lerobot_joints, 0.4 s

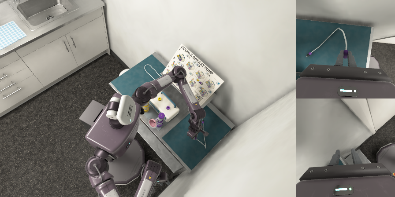R joints 93 33 -103 131 -84 -40 73, 432 -99 216, 57 0 -82, -74 -43 -52, 37. L joints 75 69 -88 109 -62 -16 -75, 499 289 155, 32 -9 -94, -33 -94 -2, 13. Torso joints 868. Base. Camera 289 -253 1553, -15 42 -90, 88 47 7
{"right_j1.pos": 93.3, "right_j2.pos": 33.5, "right_j3.pos": -103.3, "right_j4.pos": 130.7, "right_j5.pos": -83.9, "right_j6.pos": -40.3, "right_j7.pos": 72.7, "right_grip.pos": 33, "left_j1.pos": 74.8, "left_j2.pos": 69.2, "left_j3.pos": -87.7, "left_j4.pos": 109.2, "left_j5.pos": -61.8, "left_j6.pos": -16.1, "left_j7.pos": -74.6, "left_grip.pos": 12, "t1.pos": 868.1, "forward.pos": 0.0, "left.pos": 0.0, "turn_left.pos": 0.0}

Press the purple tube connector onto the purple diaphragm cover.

{"right_j1.pos": 93.3, "right_j2.pos": 33.4, "right_j3.pos": -103.3, "right_j4.pos": 130.7, "right_j5.pos": -84.0, "right_j6.pos": -40.2, "right_j7.pos": 72.9, "right_grip.pos": 33, "left_j1.pos": 75.7, "left_j2.pos": 59.6, "left_j3.pos": -87.1, "left_j4.pos": 102.6, "left_j5.pos": -63.5, "left_j6.pos": -16.1, "left_j7.pos": -75.3, "left_grip.pos": 6, "t1.pos": 868.1, "forward.pos": -15.8, "left.pos": 8.2, "turn_left.pos": 3.4}
